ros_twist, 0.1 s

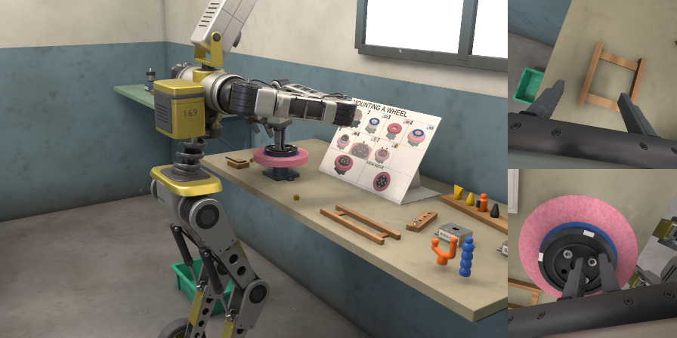R 296 -39 119, 0 0 -100, -85 -52 0, 21. L 417 254 94, 50 5 -87, 9 -100 0, 82. Base. Camera -749 -1562 619, 50 81 -30, 85 -52 0

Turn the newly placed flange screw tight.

right_twist: {linear: {x: -0.002, y: -0.004, z: 0.009}, angular: {x: 0.00, y: 0.00, z: 2.20}}
right_gripper: {position: 0.020}
left_twist: {linear: {x: 0.000, y: 0.000, z: 0.000}, angular: {x: 0.00, y: 0.00, z: 0.00}}
left_gripper: {position: 0.082}
cmd_vel: {linear: {x: 0.000, y: 0.000}, angular: {z: 0.00}}
